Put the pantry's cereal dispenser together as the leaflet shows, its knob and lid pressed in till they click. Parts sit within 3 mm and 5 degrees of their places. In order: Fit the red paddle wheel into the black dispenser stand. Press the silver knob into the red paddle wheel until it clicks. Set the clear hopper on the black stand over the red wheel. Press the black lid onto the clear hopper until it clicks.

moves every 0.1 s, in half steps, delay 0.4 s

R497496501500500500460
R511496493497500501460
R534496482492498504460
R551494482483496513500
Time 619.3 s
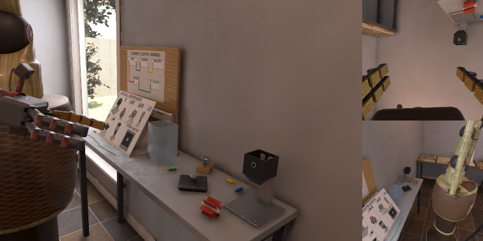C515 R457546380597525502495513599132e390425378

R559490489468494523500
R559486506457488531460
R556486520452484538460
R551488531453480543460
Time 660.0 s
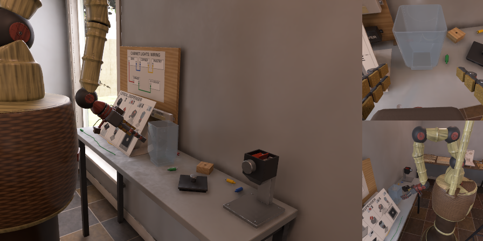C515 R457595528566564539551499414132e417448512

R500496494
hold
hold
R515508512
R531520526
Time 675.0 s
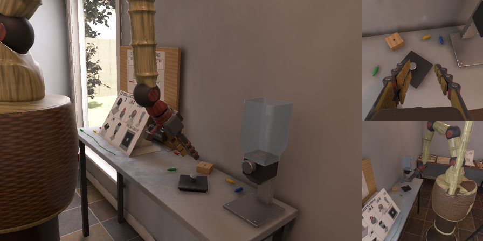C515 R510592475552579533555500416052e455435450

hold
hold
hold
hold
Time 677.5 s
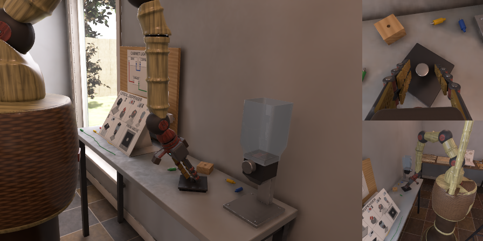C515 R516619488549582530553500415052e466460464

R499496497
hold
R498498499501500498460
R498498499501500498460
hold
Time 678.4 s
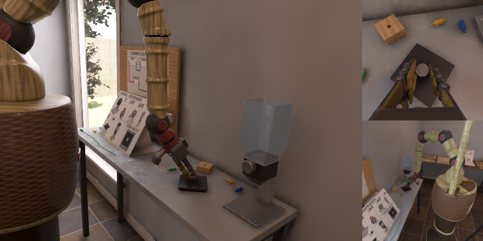C515 R516619488549582530553499415026e466460464

hold
hold
R499470497
R499442497
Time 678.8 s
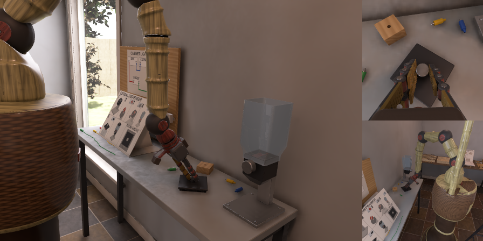C515 R516619488549582530553500415025e466460464

R498412495499504502500
R491398488499508502500
R489388483499512502500
R488386479501516503500
R492386476499516502500
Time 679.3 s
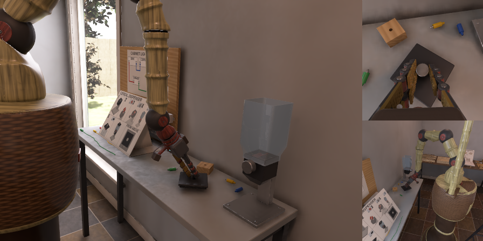C515 R516614488549582530553499415025e464455463

R493386472499516502500
R496386471499518502500
R501386468499518502500
R506388466499516502500
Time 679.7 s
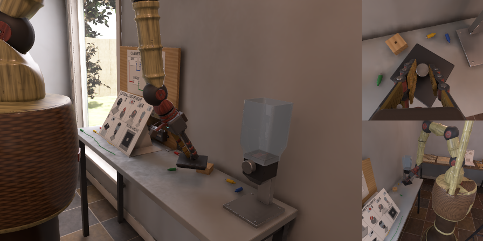C515 R514592485550583526546500411025e452434461

R513388464499516502500
R522388463499518502500
R526390463499518502500
R532396463500518500500
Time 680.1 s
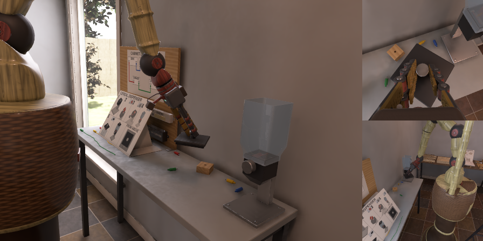C515 R513568479552583519534500406025e436415457

R539400463498516499500
R548404462498516499500
R557404461500518500500
R567408460501520498500
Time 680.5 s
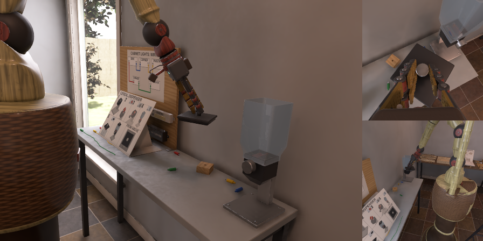C515 R516545472552584513523500403025e422401452

R574414461501520498500
R584426462499522497500
R591438465499522497500
R601460468499524496500
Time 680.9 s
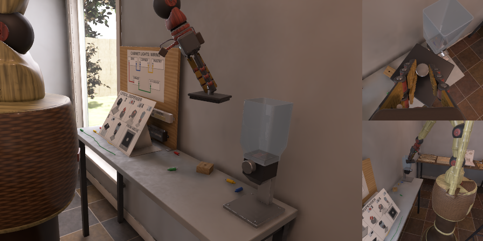C515 R525526464554584505510500401025e415394449

R604480471500526494500
R595512477498526493500
R579538482498524493500
R548552490499516496500
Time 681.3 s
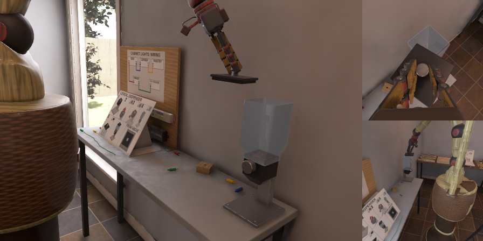C515 R543510457554584497495500400025e419394448

R520548497499508496500
R503530499
hold
hold
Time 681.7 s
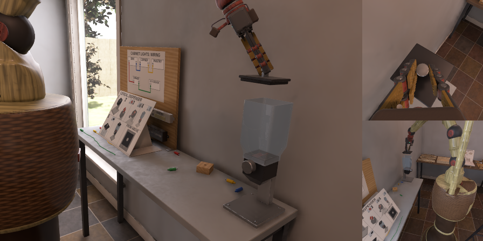C515 R564512451554583487476500403025e435403450

hold
hold
hold
R497498501
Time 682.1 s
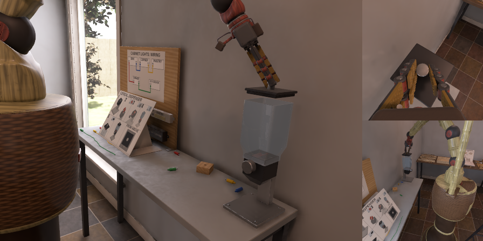C515 R567520451556582484473500404025e440407451

R496500501
R496504501
R496506501
R497506501
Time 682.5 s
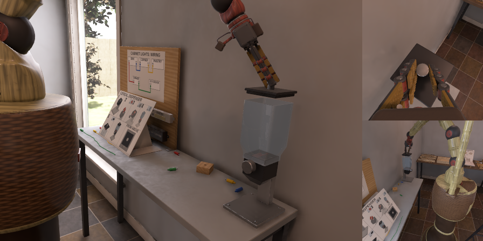C515 R567520451555582484473500404025e440407451

R497506501
R497506501
R496504501
R496504501
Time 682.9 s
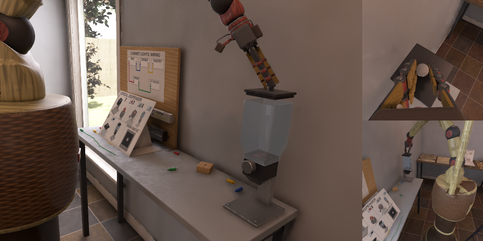C515 R567521451555582484473500404025e441408451

R496506499
R498508499
R498508499
R498508499
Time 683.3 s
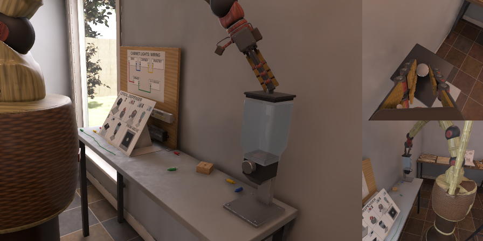C515 R567523452555582484473500404025e441408452

R496508499
R496508499
R498508499
R497512501
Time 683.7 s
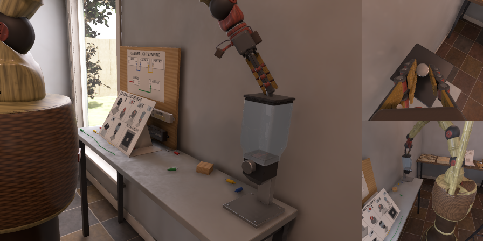C515 R567526452555582484473500404025e442409452

R497516501
R497520501
R498526499
R498530499
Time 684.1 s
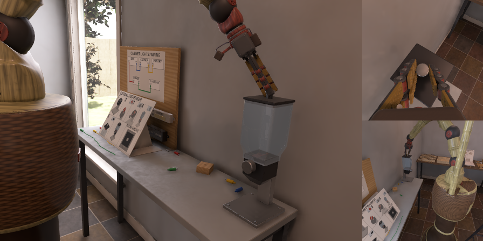C515 R567527451556582484473500404025e443410452

R498536499
R498540499
R498544499
R496548499
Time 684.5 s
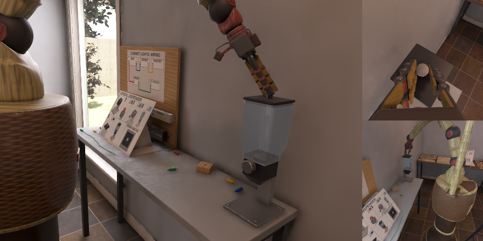C515 R567527452556581484473500404025e444411452

R503500499500500500500
R500500500501500504500
hold
hold
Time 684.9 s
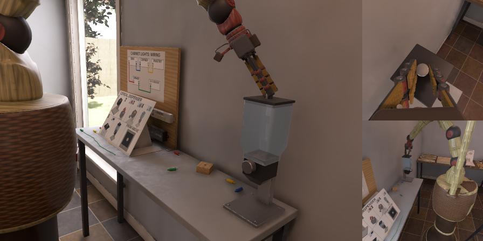C515 R567527452557581484473500404025e444411452

hold
hold
hold
R496500499499500502518
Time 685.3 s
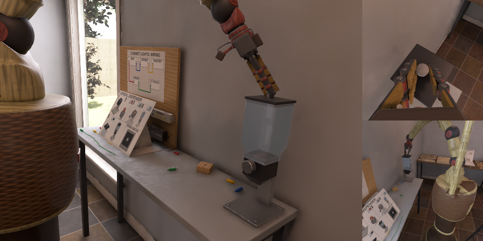C515 R568527452555582484473499404025e444411452

R494500500
hold
R494500500501498503500
hold
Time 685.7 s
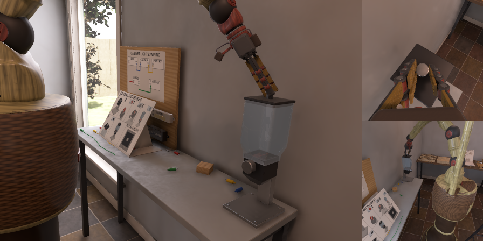C515 R567527452556581485473500404025e443410452

hold
R498500499
hold
hold
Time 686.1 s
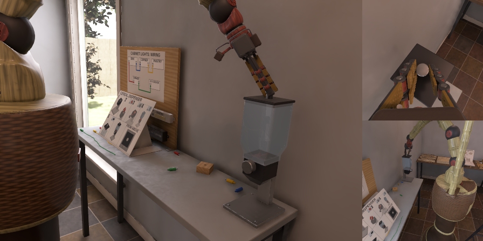C515 R567527452556582485473500404028e443410452

R492486499
R487470500
R480448503
R470434506
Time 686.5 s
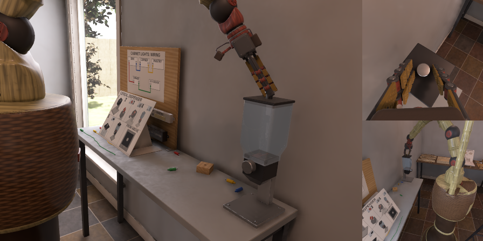C515 R567527452555582485474500403043e443410452

R463430508
R462436510
R468452507
R477464505
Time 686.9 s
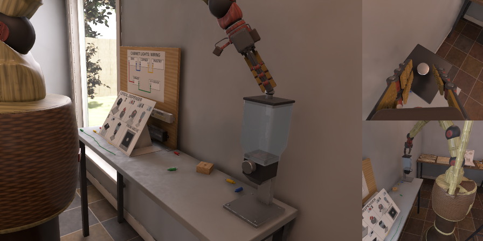C515 R565522452555582485474500403044e439407452

R487480502
R496488501
hold
hold
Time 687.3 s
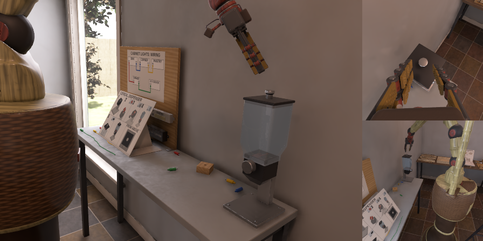C515 R557509454556582485474500403044e429400451

hold
hold
hold
R495496496
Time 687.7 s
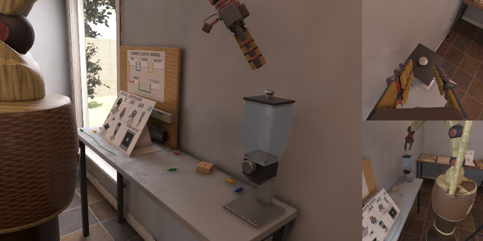C515 R556507455555582485474500404044e427399451

R495496496
hold
hold
hold
hold
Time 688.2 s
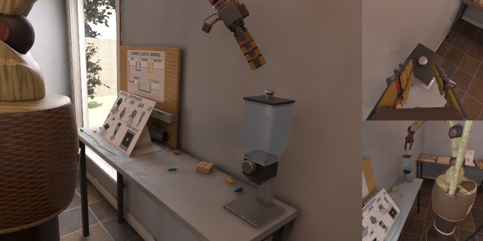C515 R556507455555582485474500403044e427399451

hold
hold
hold
hold
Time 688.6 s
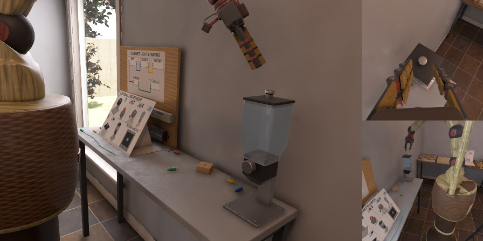C515 R556507454555582485474500403044e427399451

hold
hold
hold
hold
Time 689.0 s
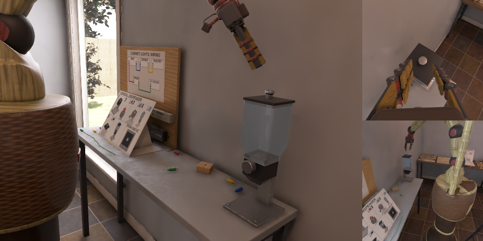C515 R556507454555582485474500403044e427399451

done
